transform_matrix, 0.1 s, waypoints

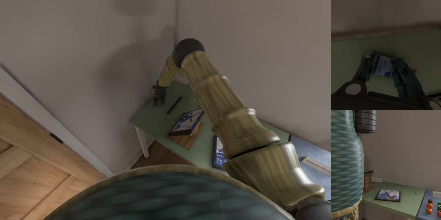R 937 -57 27, 23 11 -97, 40 -92 -1, 49. Camera 127 -10 882, 63 -8 -77, -12 -99 0
matrix: 0.887 0.399 0.233 0.937 0.384 -0.917 0.107 -0.057 0.256 -0.006 -0.967 0.027; gripper: 0.049

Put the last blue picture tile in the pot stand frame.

matrix: 0.887 0.399 0.230 0.937 0.383 -0.917 0.114 -0.058 0.256 -0.013 -0.967 0.033; gripper: 0.044
